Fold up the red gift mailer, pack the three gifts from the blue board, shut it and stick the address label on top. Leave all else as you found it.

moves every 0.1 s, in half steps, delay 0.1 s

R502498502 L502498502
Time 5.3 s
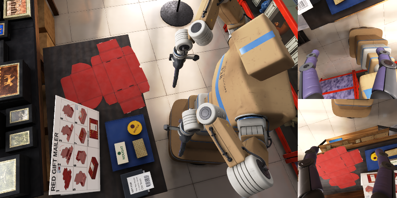C567 R546728385500600500494500400126t500426646i500574647e579652431 L550733306500600500506500600126t500575646i500426647e583655261

R502492502e492502498 L502492502e488506498
R504478503e482500500 L504476503e473508491
R504460501e476492499 L504458501e464504489
R504448501e479482494 L504448501e475484495
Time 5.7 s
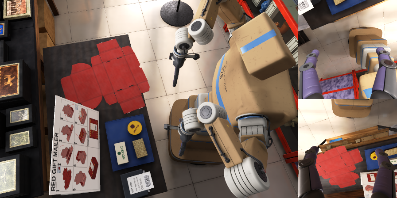C567 R546725385500600500494500400126t500426646i500574647e577652432 L550730306500600500506500600126t500575646i500426647e581655260

R504444503e491470492 L502444502e489464502
R504446503e500460492 L502446502e499454506
R504458503e499460494 L504456503e497458504
R502474500e495470497 L504474503e494468501
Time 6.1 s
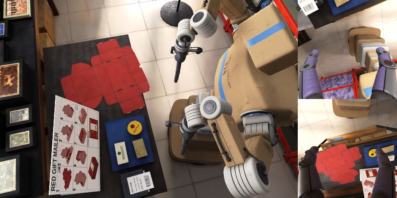C567 R546714385500600500494500400126t500426646i500574647e575645431 L550719305500600500506500600126t500575646i500426647e578649259

hold
R502498502
L502498500
hold
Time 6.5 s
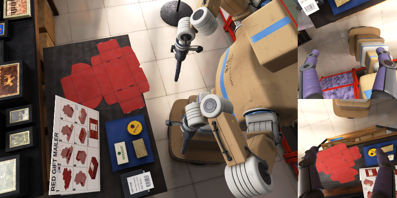C567 R546712385500600500494500400126t500426646i500574647e574642431 L550717306500600500506500600126t500575646i500426647e577645259

hold
hold
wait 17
R496510511497466504500t500510500i500490500e509488518 L493508517504466503500t500489500i500511500e502490509
R490524520494430507500t500512500i500488500e513482535 L482518529507430506500t500488500i500512500e509478518
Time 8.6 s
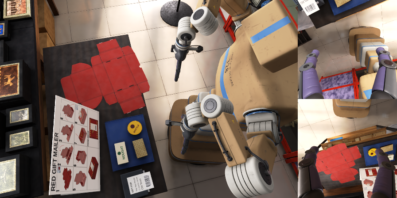C567 R546712385500600500494500400126t500426646i500574647e575641431 L550717305500600500506500600126t500575646i500426647e578645259

R486528528494412509500t500511500i500489500e507488544 L478522536509412506500t500489500i500511500e500484520
R486528528496412511500t500508499i500490499e500500543 L478522536511412504500t500492499i500510499e487502514
R485528525497414514500t500506500i500489500e492510539 L477522534512414502500t500494500i500511500
R485528523499412514500t500505500i500489500 L477524534514412503500t500494500i500511500
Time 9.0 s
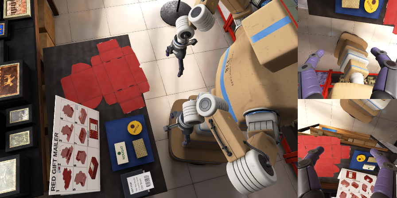C567 R543718389496600496547499412104t500439646i500560647e576639439 L546722312496600505454494589104t500561646i500440647e577643263

R485528525499412514500t500506500i500488500 L476522536514412501500t500494500i500512500
R487528526501414515500t500507500i500489497 L478522536515412499500t500493500i500512496
R487528526503414517500t500508500i500489493 L479522534516414499500t500493500i500512492
R487528526505414517500t500508500i500488486 L479524534517412497500t500492500i500513485e475520511
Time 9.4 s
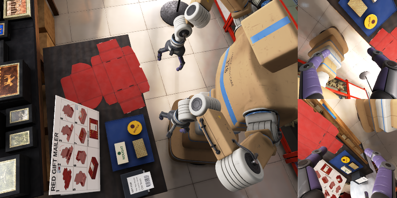C567 R539724394490599491590505456083t500447646i500546646e575641447 L540727319491599510411488544082t500553646i500454646e572647265

R487528526505414517500t500508498i500489487 L479524534519412496500t500492497i500510487e471526511
R487528526506414520500t500508494i500496493 L479522534519414496500t500492494i500504493
R487528524508414522500t500508492i500497496 L477522534520416494500t500492491i500502497
R487528524508414522500t500509489e502508523 L477524534522414492500t500490488
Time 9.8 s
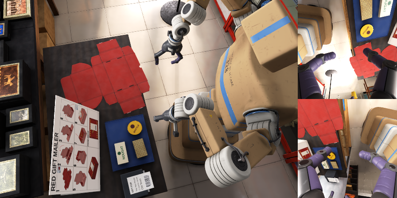C567 R536731399484598486597518516058t500457644i500532633e575642453 L535733326486598516402489482058t500543643i500468632e566652267

R485528523510416522500t500510492i500498499 L479524534522414490500t500490493i500503499
R485528525512418523500t500510499i500490496 L479522533524416491500t500491500i500511496
R487528526511416525500t500499500i500500499 L479522534524416491500t500502502i500500499
R487528526513416525500t500499496i500502500e489530536 L477524534525416489500t500501496i500497501e478528516
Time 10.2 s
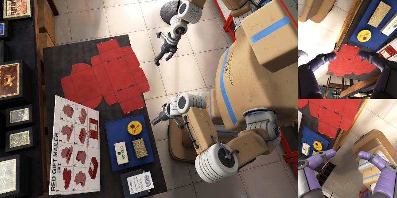C567 R532737403479596482567528569044t500469634i500529631e575644458 L530738333482596521430502429043t500531634i500472630e561658269

R485528525515416527500t500499494e487534536 L477524534527418487500t500501495i500494502e478528516
R487526522515422527500e489536536 L480522531527424487500i500497501e481528513
R493516515509450518500e493526525 L488512520518450491500t500499498
Re496514509 L498502508507480495500t500500499
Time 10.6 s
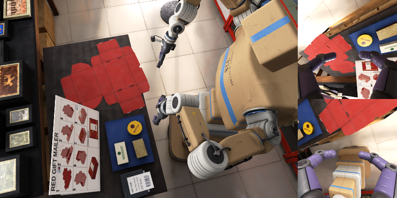C567 R529743408474594477511527596046t500468630i500531631e573650466 L524743340476594526482522404046t500532631i500469631e557663272

hold
R502496498502500500500
hold
hold
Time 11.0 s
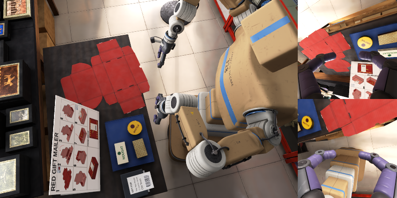C567 R528744409473593476503526597046t500469630i500531631e573651467 L524744341476593527491525404046t500532630i500469631e556664273

R502498500
hold
L504496499
R504496501 L504494499
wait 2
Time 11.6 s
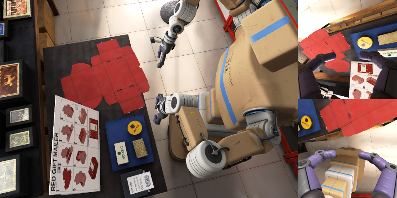C567 R528744409473593476503525597046t500469630i500531631e573651467 L524744341476593527490525404046t500532630i500469631e556664273

hold
B501498501
B505492504
B510484508
B516475513
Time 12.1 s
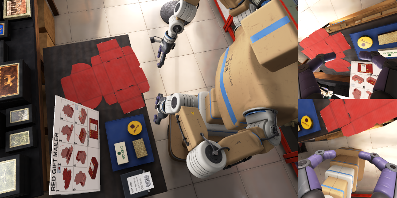C567 R528744409473593477502525597046t500469630i500531631e572651468 L524743341476593527491526404046t500532630i500469631e556664274

R501498504 B522467518
B527460521
B531453524
B534449527
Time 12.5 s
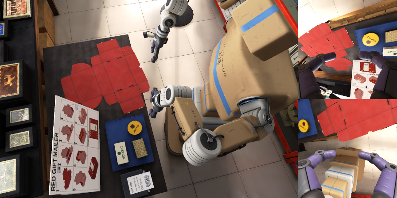C567 R518744418474593475498525597046t500469630i500531631e560651478 L517744350475593526495525403046t500532630i500469631e553664284

B537444530
B538442530
B540440531
B541439532
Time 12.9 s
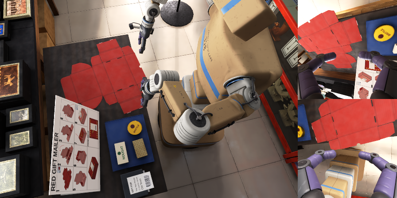C567 R501744431476593473490525596046t500469630i500531631e538651495 L505744364473593524503525403046t500532630i500469631e546664300

B538443530
B536445528
B533449526
R503498499 B530455524
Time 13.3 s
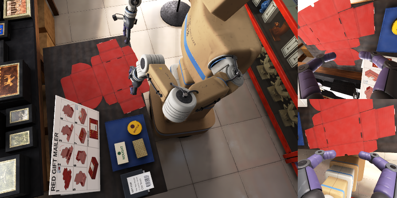C567 R481744445479593471482525595046t500469630i500531631e512651511 L491744378471593521512525404046t500532630i500469631e538664318

B526460521
B521468517
B515476512
B510485508
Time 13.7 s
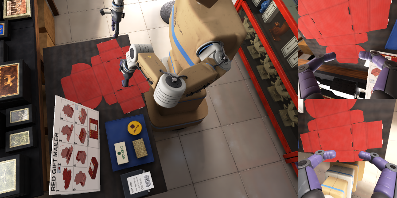C567 R466744453481593470476526594046t500469630i500531631e493651521 L480744387470593519518525405046t500532630i500469631e531664330

hold
hold
hold
L502498501
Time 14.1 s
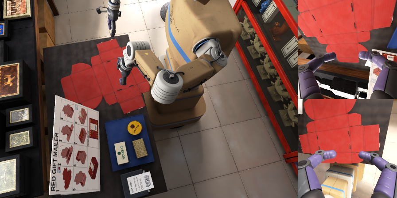C567 R463744454481593469474525593046t500469630i500531631e489651523 L478743388469593519519525405046t500532630i500469631e529664332

hold
hold
hold
hold
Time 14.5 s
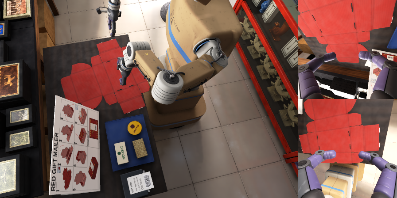C567 R463744454481593470475525593046t500469630i500531631e489651523 L478744388469593519519525405046t500532630i500469631e529664332

R487536507500496504500e479536498 L526536494498496499500
R473578513502492508500e460572503 L549578485495490497500
R464600517503490511500e454596505 L560600482495488497500
R464600517503490511500e461600509 L561598483495488497500
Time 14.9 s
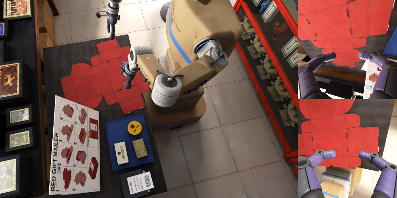C567 R459754456479593470470523593046t500469630i500531631e485658523 L484754386470594515524523406046t500532630i500469631e528668331

R465596518503490511500e471596512 L561594483495488497500
R465598518503490511500e477596508 L564598482495486497500
R465596518502490513500e484590505 L562598481495486497500
R466592516501492510500 L559592484495488497500
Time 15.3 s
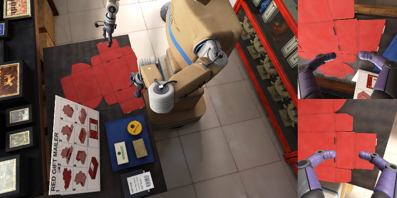C567 R451775459475592470462519591046t500469630i500531631e479677525 L496775382470595509533519407046t500532630i500469631e526680330

R481556510501494507500 L537556490
R494520503 L516518495498498499500
hold
L502496501
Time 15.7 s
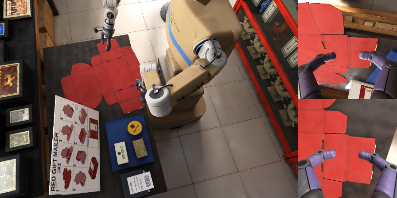C567 R447785461472591470458517589046t500469630i500531631e478687525 L503785380471596506537517409046t500532630i500469631e525690330

hold
hold
R500496500 L500498500
hold
R501496498 L500498500
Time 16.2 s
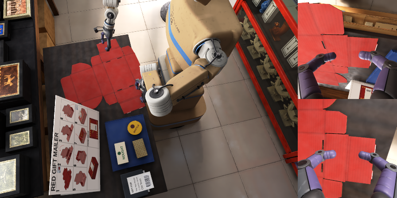C567 R447785461472591470458517589046t500469630i500531631e478687525 L502785381471596506536517408046t500532630i500469631e525690330

R503496499
hold
hold
R467506485498500504500 L537514516501500498500
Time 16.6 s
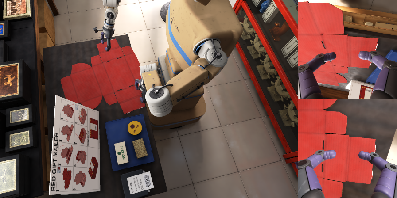C567 R447785461472591470458517589046t500469630i500531631e478687525 L502785381471596506537517408046t500532630i500469631e525690330

R437514470497502505500 L564532528503500495500
R430522466496502507500 L549544522
R440528472 L517544507
R467534485497500505500 L496530498
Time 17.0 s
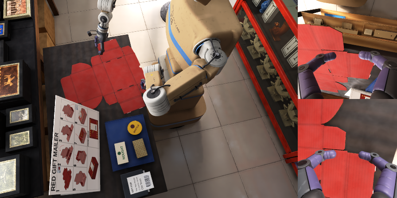C567 R435789455469590469458517589046t500469630i500531631e477691519 L511792384474596508537517409046t500532630i500469631e523696333

R495534497e504544493 L489510494e504502493
R516522509e503530511 L487500495
R526508514e502512517 L487498495
R526498514500506500500e502504517 L481498490500506500500
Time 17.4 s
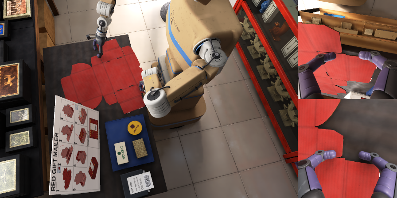C567 R434795455468589468458517589046t500469630i500531631e477698517 L508795383474596507537517409046t500532630i500469631e524698332

R519496515500512500500 L475496484500512500500
R513496514500514500500 L469496481500514500500
R512498516502514501500 L472498480500514500500
R512498516500516500500 L470498479500516500500
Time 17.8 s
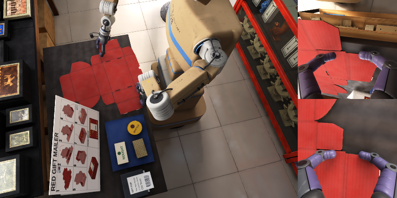C567 R438795458465589471465517592046t500469630i500531631e477699521 L503795380475596509530517406046t500531630i500469631e526697329

R511498513500514500500 L473498483500514500500
R507498508500508500500 L483498489502508501500
hold
hold
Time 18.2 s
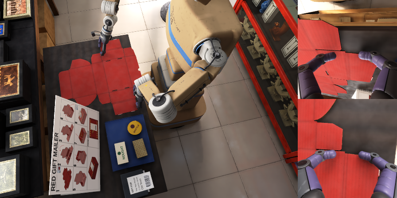C567 R439795460463589473472517595045t500469630i500531630e477699522 L498795377476596512522517404045t500531630i500469631e529696326

L502498501t500501501
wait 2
R491482491501500494500 L486470513497520501500t500505508i500489513
R482470479502500488500 L468444526497542501500t500516517i500486516
R477476463505498478500 L445448538498564504500t500517515i500488513
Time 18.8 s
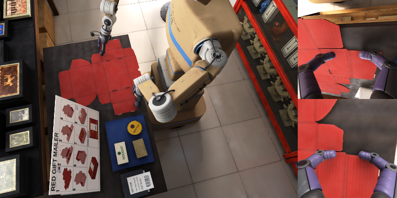C567 R438793459466590474473517595046t500469630i500531631e477698521 L496791378476596513513516402054t500534635i500463638e528695326

R483494459507498474500 L431474544497578505500t500510508i500494505e467476539
R492496468505500482500 L420484550499586511500e462486550
R499496488 L418484551500586513500t500501500e460488558
L421484550500586516500t500499499e462492561
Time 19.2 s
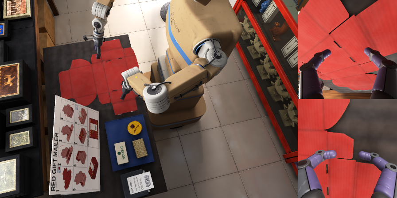C567 R435792452479595477475517595046t500469630i500531631e477697508 L481786388482595524459515410077t500547647i500454646e522689333

R503496504500500500500 L420484552501588519500
L421486550504586522500
L424492548504582522500
L439512537505564521500
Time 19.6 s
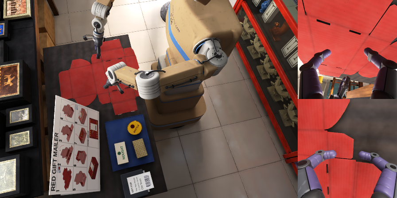C567 R435792452479595477475517595046t500469630i500531631e477697508 L464783399488593535413507451076t500546646i500454646e515688347

L461534526503542515500
L483538511502520508500
L496530503
L503526499
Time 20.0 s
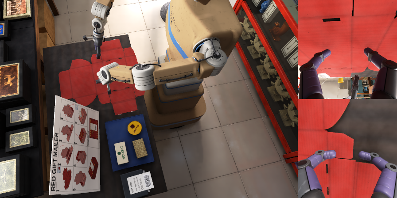C567 R435792452479595477475517595046t500469630i500531631e477697508 L457790404491591540403500476076t500546646i500454646e511694359

L502522501
L504514500
Lt500502500
Li500502502
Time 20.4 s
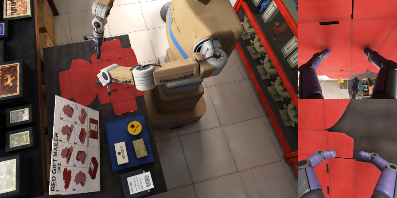C567 R435792452479595477475517595046t500469630i500531631e477697508 L457792404490591540403500476076t500545646i500453645e511697360

L504512500
R501500498500498500500 Lt500502501i500502502
R498512492500496500500
R496522486500494500500 Li500503502
R498516483 Lt500503501
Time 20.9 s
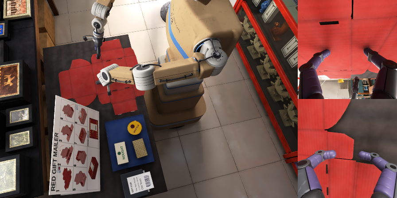C567 R435793452479595477473517595046t500469630i500531631e477698506 L456792403490591540403500476076t500545646i500453646e511697360

R502504483
R507498483
R507496483 Lt500504500i500504501
R506486489
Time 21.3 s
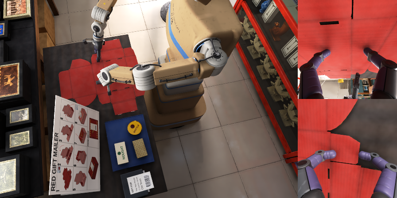C567 R435795448480595477472517594046t500469630i500531631e478700502 L456792403490591540403500476076t500545646i500453646e511697360

R503474495i500497500 Lt500504500
R503466495i500495499 Lt500504500i500504502
R505462491i500494499
R506460485
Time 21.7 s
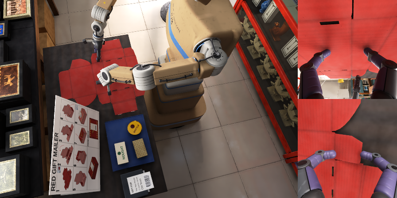C567 R435792447480595477472517594049t500469630i500535632e477697502 L457792403490591540403500476076t500546646i500453646e511697360

R506460481i500493498 Lt500505500
R509462475 Li500504501
R509468475i500492498
R503490499
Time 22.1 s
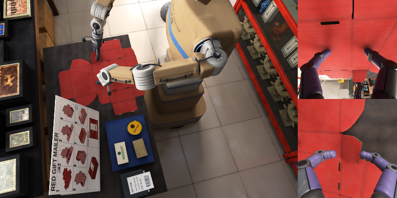C567 R436784444479595477472517594048t500469630i500533631e477693501 L457792403491591540403501476076t500547646i500454647e511697360

R495514529i500494499
R490534544
R490542540i500501500
R495544522i500504501 Li500503501
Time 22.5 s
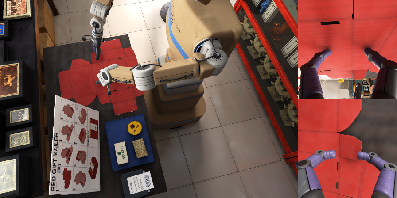C567 R435786447480595477472517594041t500469630i500527629e477694504 L457792404491591540403501476076t500547646i500454647e511697360

R503538504
R507522483
R510504469
R511492463
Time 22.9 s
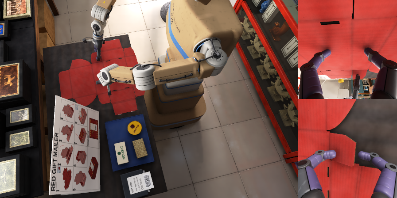C567 R435794449480595477472517594045t500469630i500530630e477699503 L457792404491591540403501476076t500547646i500454647e511697360

R512486461
R511478467 Lt500503500
R511470472
R510464469
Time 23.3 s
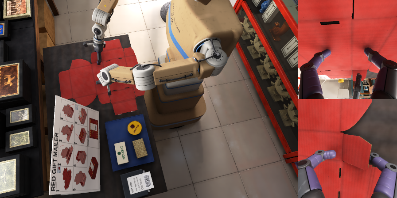C567 R437792441480595477472517594046t500469630i500531631e478698497 L457792403491591540403501476076t500547646i500454647e511697360

R512464461
R515470456
R515480456
R515494456
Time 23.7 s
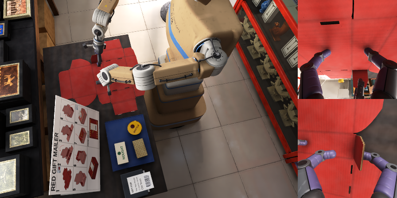C567 R439786434480595477472517594047t500469630i500532631e479695492 L457792403491591540403501476076t500547646i500454647e511697360

R514504457i500498499
R514514462
R512518465i500497499 Lt500503501
R511526472
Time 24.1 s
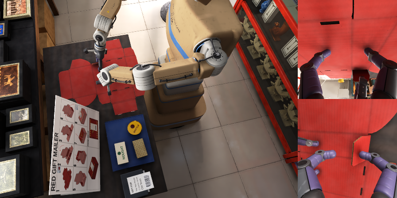C567 R441786425480595477472517594046t500469630i500532630e483697483 L457792403491591540403501476076t500547646i500454647e511697360

R509522484i500498500
R506492522
R508458557498502499500
R524444572495520497500 Li500504501
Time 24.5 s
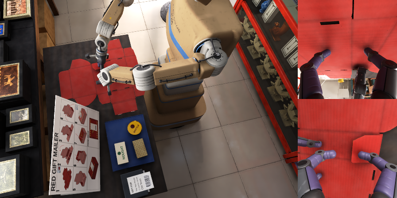C567 R443790422480595477472517594044t500469630i500530630e484699480 L457791403490591540403500476076t500546646i500454647e511697360

R551450566490540493500i500501500 Lt500500499i500506500
R574464549486558488500 Lt500495500i500510500
R587478533484572484500 Lt500494500i500511500
R593488525482578483500 Li500510500
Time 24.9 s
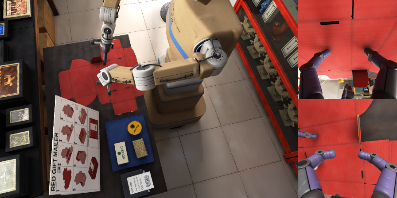C567 R452780434478594476496524597045t500469630i500530630e477693500 L457792403490591540403500476076t500546646i500453646e511697360

R594492524479578484500e498518524 Lt500496500i500508500
R596500520478578486500e500522509 Lt500498500i500506501
R601510516478578486500e503516481 Li500505501
R601522507477574488500e510504448 Lt500499500
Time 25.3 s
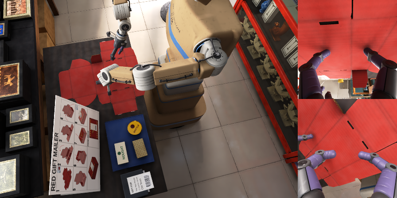C567 R470779439474593475549535580045t500469630i500530630e477697505 L456792403490591540403500476076t500545646i500453646e511697360

R596532500478570490500e513492421 Li500504501
R598540496477568492500e527494392
R589538496479562493500e538498384 Lt500500501i500503501
R557522499487540495500e531500421
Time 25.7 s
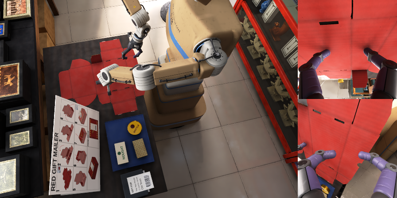C567 R491786440467591474583541539045t500469630i500530630e480697490 L456792403490591540403500476076t500545646i500452646e511697360

R522508501e514500469
R504500502
L506514501498500499500
R500500500 Lt500501500
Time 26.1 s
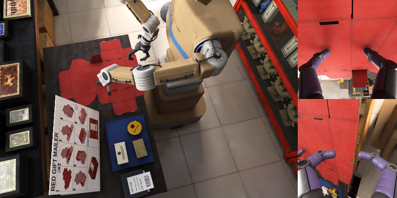C567 R498789439465590475589541522045t500469630i500530630e484697479 L456792403490591540403500476076t500545646i500452646e511697360

R502514501500502500500 L506514501
R504530502
R504540500498502499500
R500538500498502499500
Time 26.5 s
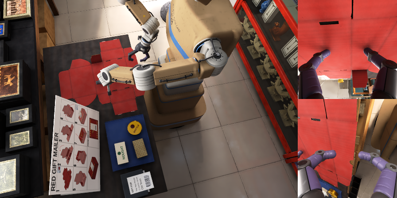C567 R498792439465590475589541521045t500469630i500530630e485700479 L456792403490591540403500476076t500546646i500453646e511697360

R482522495
R464504492
R462478491 Li500502501
R473458495
